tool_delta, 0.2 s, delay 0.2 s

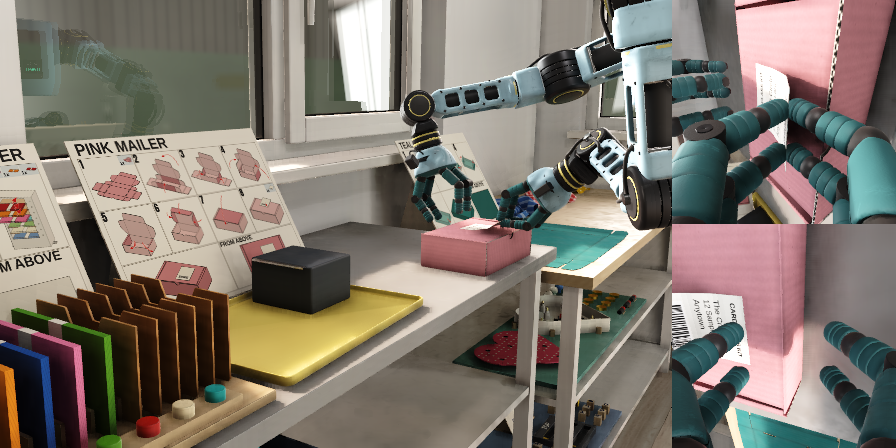R 231 251 1450, 28 94 -21, -74 35 57, 54, tips 18 -35 131, 19 35 131, -19 35 131, -19 -35 131. L 336 251 1371, -63 62 48, 49 79 -37, 0, tips 19 9 130, 19 -4 129, -19 -4 129, -19 8 130. Base. Camera 344, 0 19 98, 100 0 0

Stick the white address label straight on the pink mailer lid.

R500507518499500500499t500500500m500500500r500500500 L500500500t500494498i500508496m500510495r500489495 B500500500
